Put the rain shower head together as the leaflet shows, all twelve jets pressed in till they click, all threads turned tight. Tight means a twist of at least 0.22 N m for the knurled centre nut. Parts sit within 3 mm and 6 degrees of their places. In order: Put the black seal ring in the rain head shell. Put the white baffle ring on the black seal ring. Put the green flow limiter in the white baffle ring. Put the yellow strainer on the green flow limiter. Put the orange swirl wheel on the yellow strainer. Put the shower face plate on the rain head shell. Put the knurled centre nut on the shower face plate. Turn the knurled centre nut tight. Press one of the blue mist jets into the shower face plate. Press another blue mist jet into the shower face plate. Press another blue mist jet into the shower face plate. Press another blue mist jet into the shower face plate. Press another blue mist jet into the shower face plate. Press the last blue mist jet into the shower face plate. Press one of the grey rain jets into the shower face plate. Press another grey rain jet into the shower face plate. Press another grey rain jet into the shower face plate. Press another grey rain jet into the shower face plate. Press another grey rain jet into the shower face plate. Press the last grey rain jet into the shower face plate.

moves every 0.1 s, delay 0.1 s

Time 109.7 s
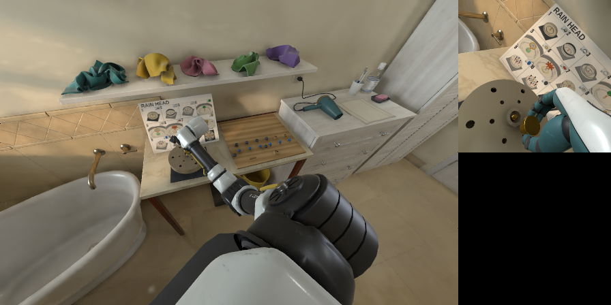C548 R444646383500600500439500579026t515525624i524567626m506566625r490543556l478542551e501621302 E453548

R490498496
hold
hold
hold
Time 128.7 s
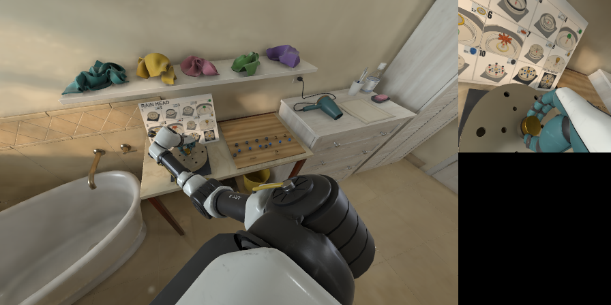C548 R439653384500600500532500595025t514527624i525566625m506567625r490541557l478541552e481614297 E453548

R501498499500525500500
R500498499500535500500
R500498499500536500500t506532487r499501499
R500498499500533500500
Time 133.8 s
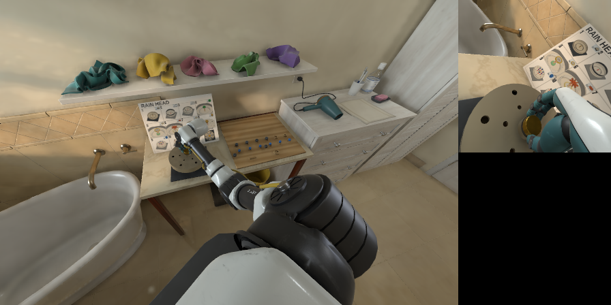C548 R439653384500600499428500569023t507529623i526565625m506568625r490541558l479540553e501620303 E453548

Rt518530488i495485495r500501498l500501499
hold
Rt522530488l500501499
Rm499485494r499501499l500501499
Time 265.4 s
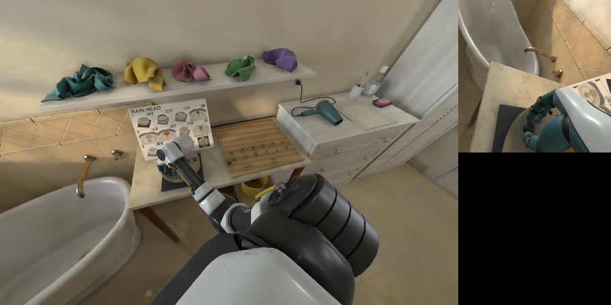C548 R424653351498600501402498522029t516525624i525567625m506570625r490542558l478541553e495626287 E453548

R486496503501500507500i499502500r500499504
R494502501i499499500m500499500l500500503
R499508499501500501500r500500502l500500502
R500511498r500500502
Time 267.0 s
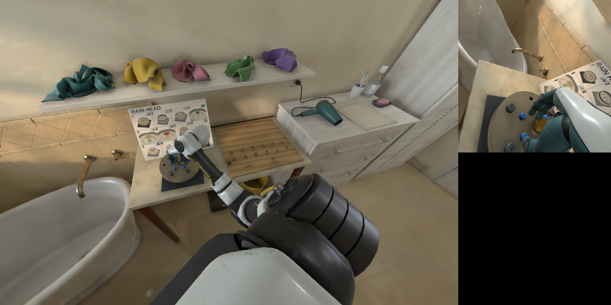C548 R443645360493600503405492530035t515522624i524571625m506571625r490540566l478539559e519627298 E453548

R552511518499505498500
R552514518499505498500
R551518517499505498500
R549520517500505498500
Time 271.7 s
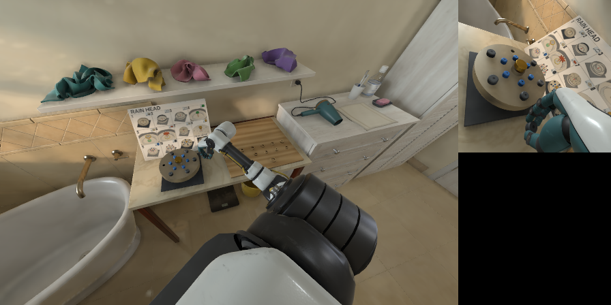C548 R462650374500600500411499546012t515531624i524557625m506560625r491541557l478541552e530622304 E453548

R447479490
R446485490r500502499
R445491489
R446498489
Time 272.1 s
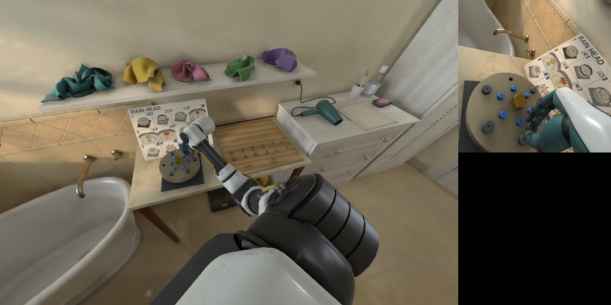C548 R441643370500600500411500546012t515531624i524557625m506560625r490543556l478541551e504623300 E453548

R446504489
R450510490
R459516491t502520493i497489496m500490496
R469519493t502523492i497488496m500489495
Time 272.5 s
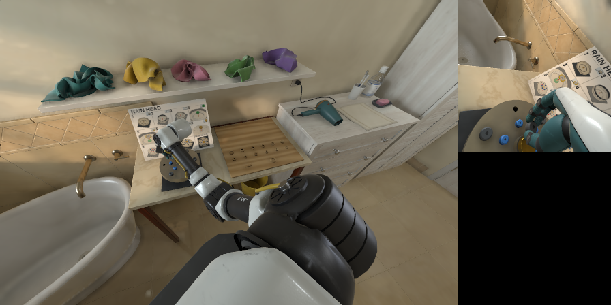C548 R420646367500600500411500546012t515531624i524557625m506560625r490543556l478541551e486618295 E453548

R478519495t502525491i497487495m500488495
R487514496
R495507497t502522492i498488495m499489495
Rt502518494i498490496m499491496
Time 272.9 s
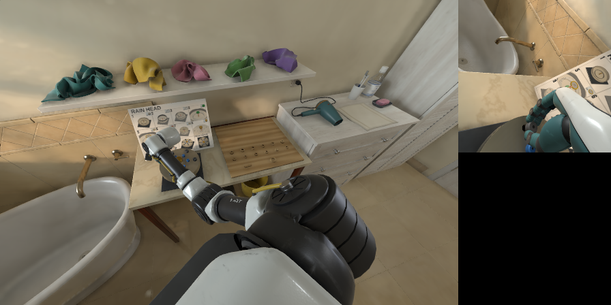C548 R412653365500600500411500546012t515532624i523557625m506560625r490543556l478541551e482616294 E453548

hold
hold
hold
hold
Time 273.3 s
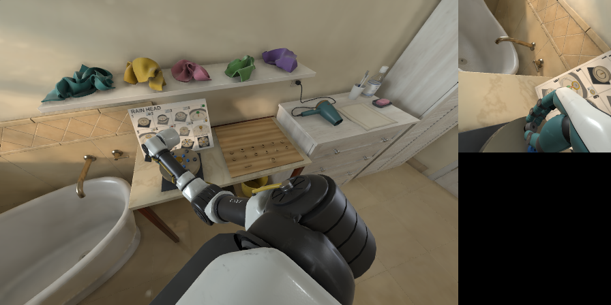C548 R412653365500600500411500546012t515531624i523557625m506560625r490543556l478541551e482616294 E453548

R501498499
hold
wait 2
R499500499
R498502499
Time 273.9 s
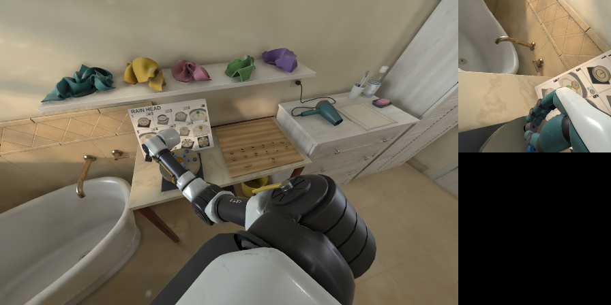C548 R412653365500600500411500546012t515531624i523557625m506560625r490543556l478541551e482616294 E453548

R499504499
R500504499
R500505499
R501505499t502519494
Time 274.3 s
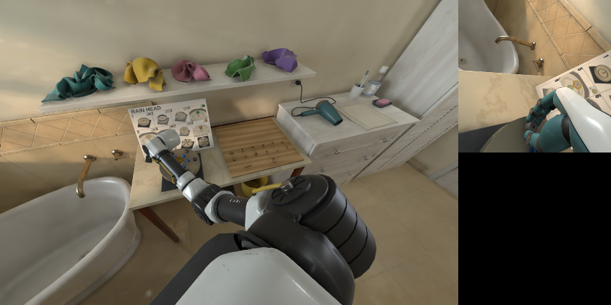C548 R411655366500600500411499546012t515531624i523557625m506560625r490543556l478541551e482616294 E453548

R501504499t502522492i498489495m500490495
Rt502524491i498488495m500489495
Rt502526490i498487495m500488495
hold
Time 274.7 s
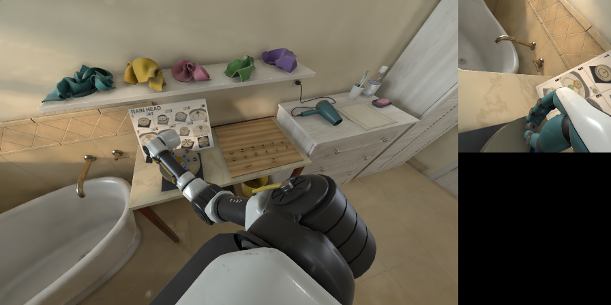C548 R411655366499600500411499546012t515531624i524556625m506560624r490543556l478541551e482616294 E453548

hold
R501506499
R500510499
R501513498
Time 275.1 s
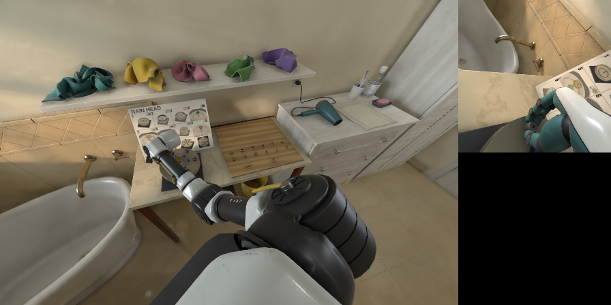C548 R411656366499600501411499547011t515531624i524556625m506560624r490543556l478541551e482616295 E453548

R501514498
R501514499
hold
hold
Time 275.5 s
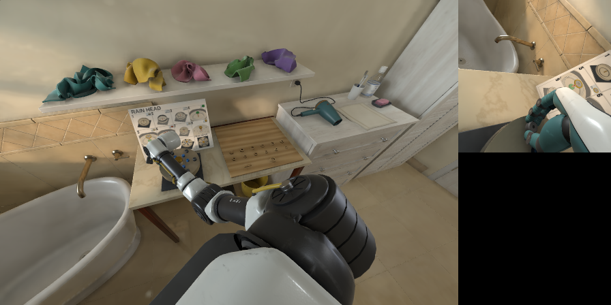C548 R410657367499600501412499547011t515531624i524556625m506560625r490543556l478541551e481616295 E453548

R501509499t502520493i497491496m499491496
R501505499t501507498i499497499m500497499
R500502499t500499500i500501500m500501500
R500497499t500497500i501503500m500503500
R500490498t500495500i500505500m500505500
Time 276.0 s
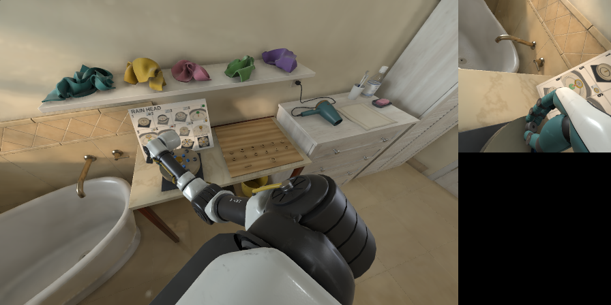C548 R411657366500600500411500546015t515530624i524557625m506561625r490543556l478541551e482616294 E453548

R498484500501500502500t500490500i500513500m500512500r500498504l500499501
R492484503503500506500t500493500i499513500m500509500r500499503l501498505
R488489507504500508500t500497500i499508500m500505500r500498507l500499504
R490496506504500506500r500499504l500499503
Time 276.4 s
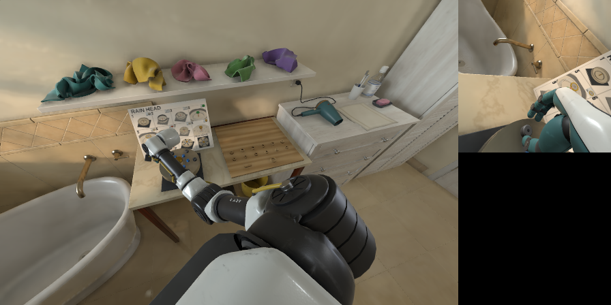C548 R409652367495600502412494546035t515521624i524571625m506572625r490542559l479540554e482616294 E453548

R495501502r500500504l500500502
R498507499r500500502
R500510498r500500502l501500502
R500509498r500500502
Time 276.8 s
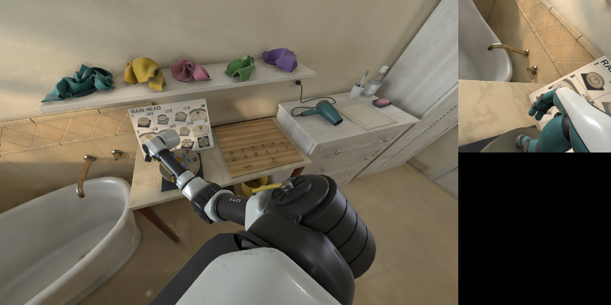C548 R407653369491599505412490546036t515520624i523571625m506572625r490541564l478540557e482616295 E453548

Rt500502500r500500502l500500502
R500502499t500502501r500499501
R501495498500501500500m500500501
R506489496500503501500
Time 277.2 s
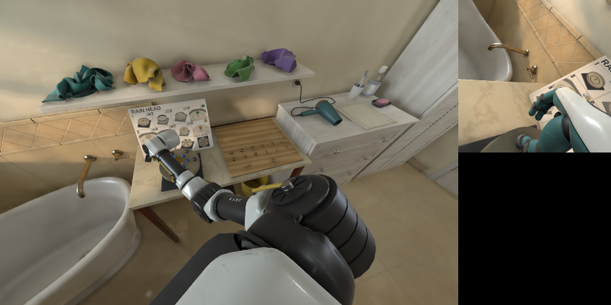C548 R407653369492600505412490546034t515522624i523571625m506572625r490540566l478539559e481616295 E453548

R513484493500505500500
R525483488499509499500
R534483484499513499500
R542484481499516498500t500499499
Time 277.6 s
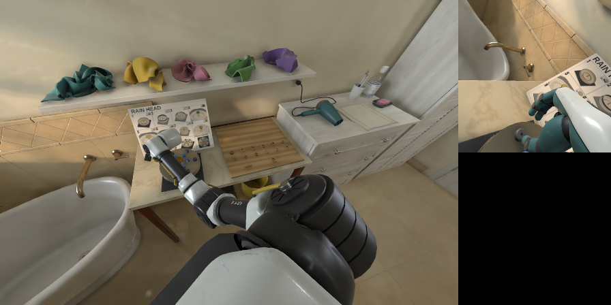C548 R414647365492600505417491555034t515523625i523571625m506572626r490540566l478540559e487621288 E453548

R546483480498518497500
R548482480498518497500t500499500
R548482480498519498500
R548482479497519498500
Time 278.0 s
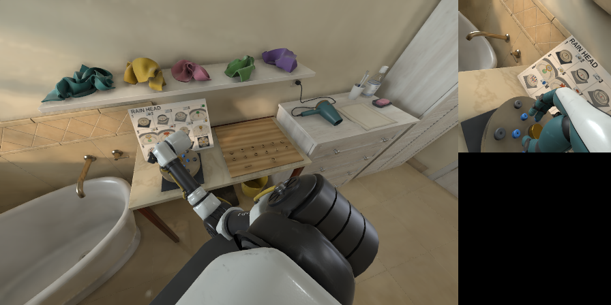C548 R433641358496600505433494574035t515522624i523571625m506572626r490540566l478540559e494628279 E453548

R547483479497518497500
R542484482497516497500
R537486484498514498500
R530488487498511498500
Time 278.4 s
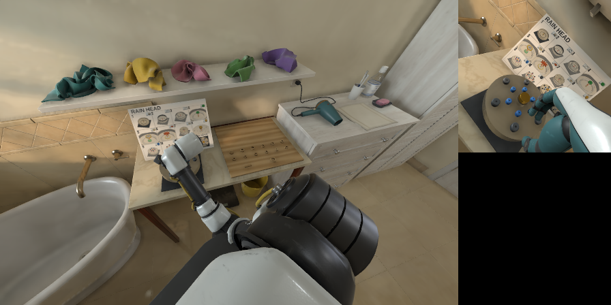C548 R451635350499600502453498588035t515522625i523571625m506572626r490540566l478540559e500631273 E453548

R523491490498509499500
R512494494499506499500
R504497497
hold
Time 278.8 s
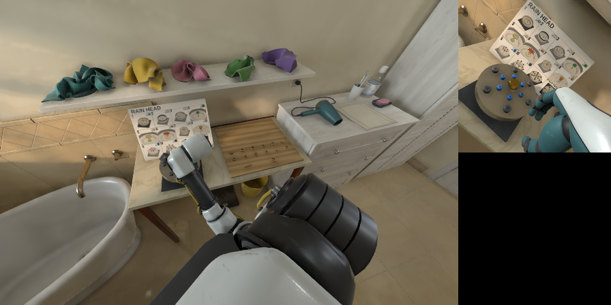C548 R459632347499600500463499593035t515522625i523571625m506572626r490540566l478540559e501632272 E453548

hold
hold
hold
R499499500
hold
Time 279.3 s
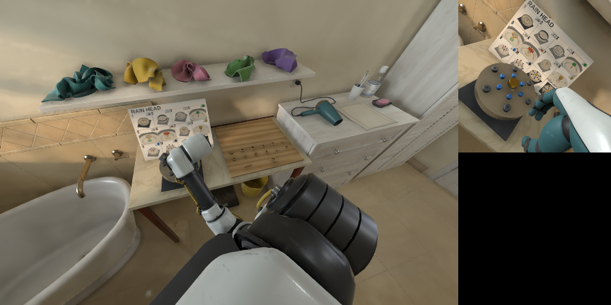C548 R459632347500600500463500593035t515522625i523571625m506572626r490540566l478540559e502632272 E453548

R499499499
hold
hold
hold
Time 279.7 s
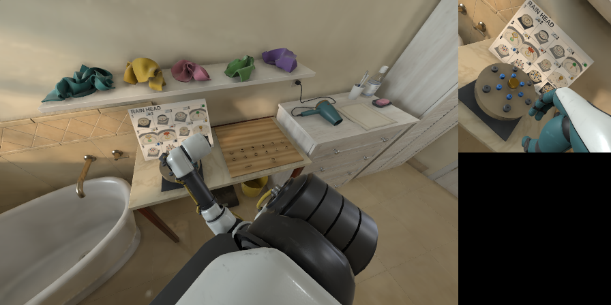C548 R459632347500600500463500593035t515522625i523571625m506572626r490540566l478540559e501632272 E453548

hold
hold
hold
hold
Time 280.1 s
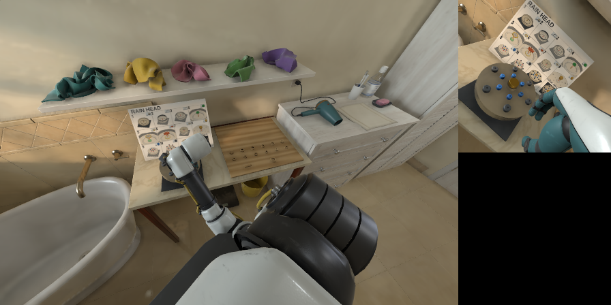C548 R459632347500600500463500593035t515522625i523571625m506572626r490540566l478540559e501632272 E453548

done
